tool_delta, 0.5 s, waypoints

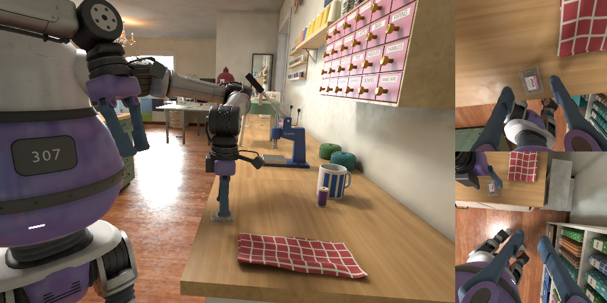R -166 111 455, 28 96 -7, -25 0 -97, 26. L -2 287 597, 0 100 1, 6 1 -100, 66. Camera 1196, 1 25 97, 100 -3 0

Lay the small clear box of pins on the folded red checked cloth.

R500500501500500500500 L500500507500500500503
